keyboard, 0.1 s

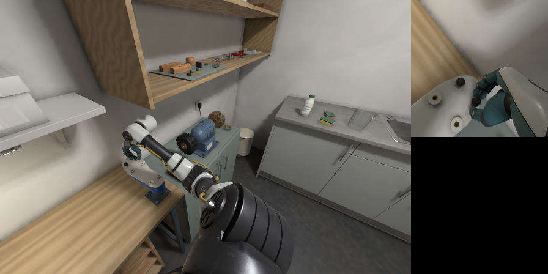R -349 513 520, 1 100 1, -97 1 25, 23, tips 15 28 125, 24 65 125, 6 66 125, -10 40 66, -22 39 59. Base. Camera 1535, 0 60 80, 100 0 0

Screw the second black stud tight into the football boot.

> w1 q10
